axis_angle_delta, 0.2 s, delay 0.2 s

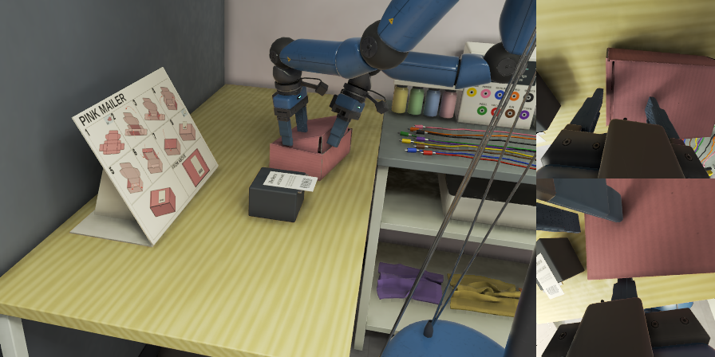R 461 -40 96, 19 34 -92, 7 -94 -34, 0. L 558 -2 106, -9 -17 -98, 2 -99 17, 70. Base. Camera -100 1185 617, 48 -77 -43, -84 -54 3

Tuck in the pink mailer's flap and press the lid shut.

right position: -3.7 -2.4 0.4; rotation: 0.35 -0.89 -0.30 6.0; gripper: 0.0
left position: -0.5 -0.1 -1.1; rotation: 0.95 -0.31 0.01 7.3; gripper: 7.0
base: 0.0 0.0 0.0
